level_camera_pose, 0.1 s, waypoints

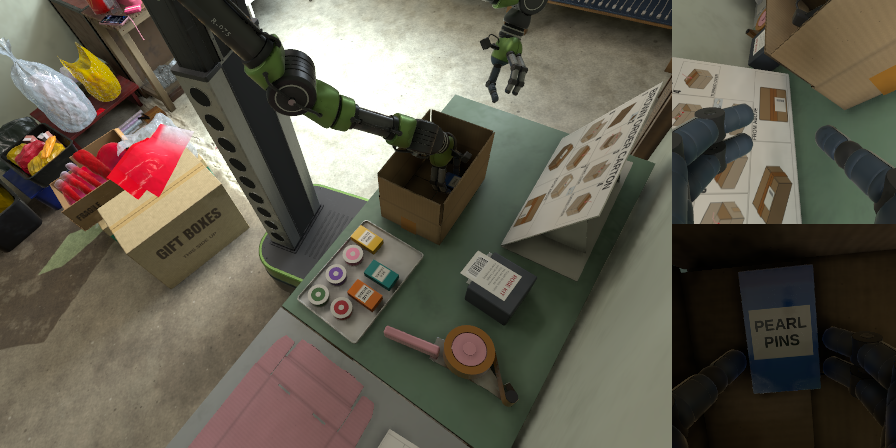R 171 980 740, 20 97 -15, -59 0 -80, 54, tips 0 -36 145, 12 35 147, -12 35 146. L 317 801 875, -17 43 -89, -46 76 46, 44, tips 0 31 145, 12 -29 146, -12 -30 146. Base. Camera 1007, -14 84 53, 99 16 0
R543745435520597485441500420054t500500500i500500500m500500500 L579700469483543411454576546044t500500500i500500500m500500500 B500500500

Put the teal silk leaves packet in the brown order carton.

R543743435521597485440500420054i500501500 L579700469483543411454576546045
